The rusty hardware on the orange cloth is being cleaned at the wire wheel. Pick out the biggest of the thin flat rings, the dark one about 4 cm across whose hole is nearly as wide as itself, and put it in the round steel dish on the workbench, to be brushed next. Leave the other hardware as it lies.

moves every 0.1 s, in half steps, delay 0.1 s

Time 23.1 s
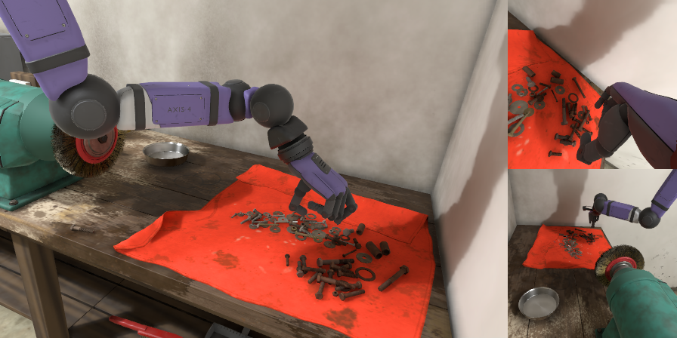C524 R538585386501600498593499464028t516515608i516579607m506537587r491531578l482532571e437536376

R521486498500460500500t500506499i501495499m500499498r500499498l501500498
R522484500499460498500t501502499i501498497m500499500r500500499l501500500
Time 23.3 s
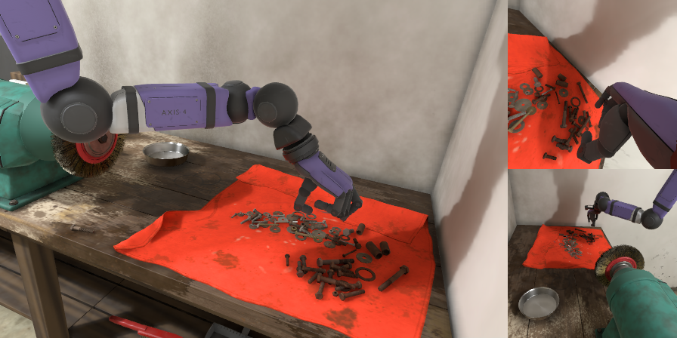C524 R540584386500600498597499477028t516515608i516581608m506537587r491531578l482532571e436536373

R521484498499458498500t500506498i500495499m500499499r500500498l501500499
R521484498499458498500t500499499i500501499m500500501r500500501l500500501
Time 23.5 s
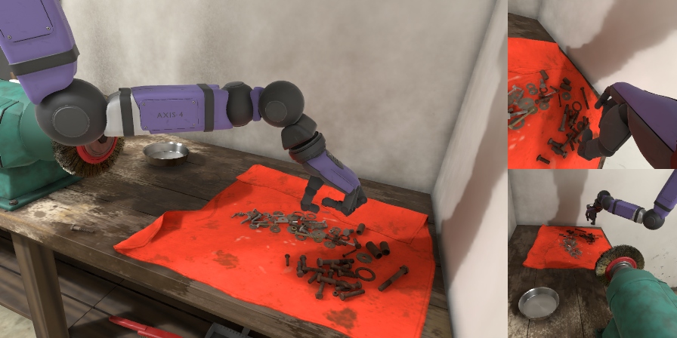C524 R542582386501600497600499491023t516519607i517577606m506536586r491531578l482532570e435537371

R522484497500460500500
R521484498500460500500i500502499
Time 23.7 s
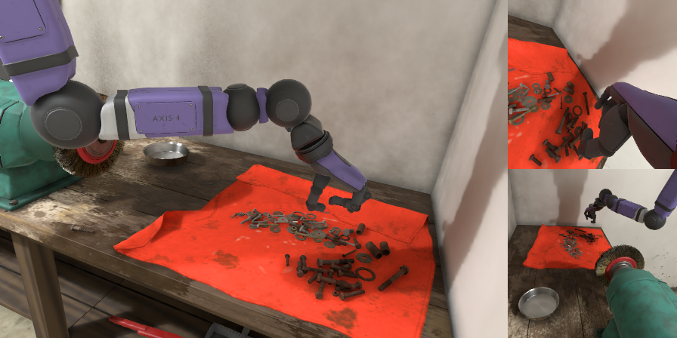C524 R544581385502600497600499506022t516520606i516577606m507536586r491531578l482532570e435537369

R521484498500460500500
R521486498500460500500r500500499
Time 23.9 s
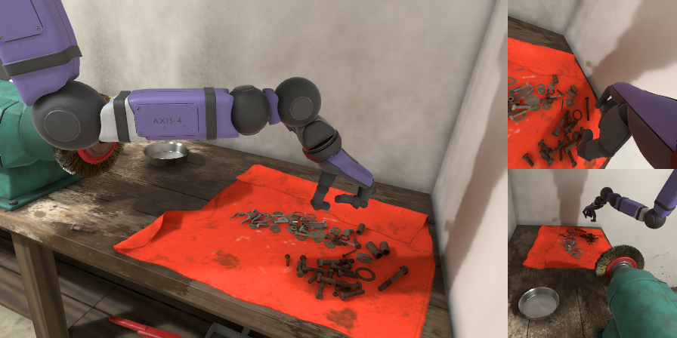C524 R546579385502600497598499520024t516518606i516578605m506536587r491531579l481532570e436537367

R522486500502460499500
R523486499502460499500
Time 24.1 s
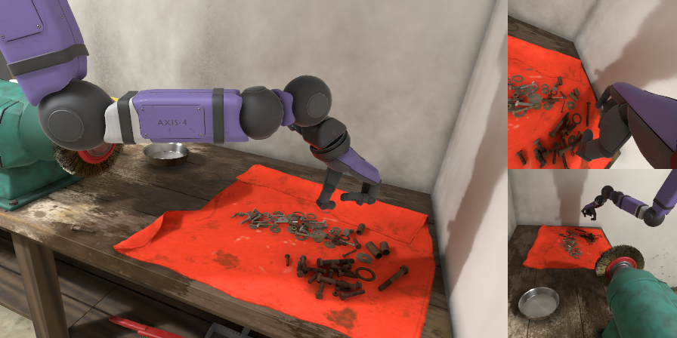C524 R548578385502600497594499533024t516518606i516578605m506536587r491531578l481532570e440536365

R521484498500458500500
R523484499500458500500
